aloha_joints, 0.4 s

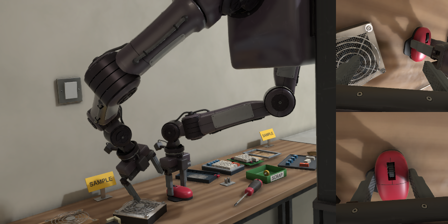R joints 6 -5 -25 72 6 -79 25, 439 -47 25, -1 0 -100, -10 -100 0, 57. L joints 43 38 -71 77 -57 -3 107, 445 94 89, -6 -50 -87, -10 -86 50, 110. Torso joints 916. Base. Camera -303 908 459, 62 -78 -13, -79 -62 -7
[0.746, 0.655, -1.244, 1.351, -0.995, -0.058, 1.870, 1.00, 0.110, -0.079, -0.440, 1.250, 0.109, -1.386, 0.436, 0.52, 0.916, 0.000, 0.000, 0.000]

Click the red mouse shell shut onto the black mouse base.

[0.742, 0.662, -1.243, 1.365, -0.993, -0.062, 1.874, 1.00, 0.096, -0.072, -0.443, 1.282, 0.110, -1.396, 0.436, 0.46, 0.916, 0.000, 0.000, 0.000]
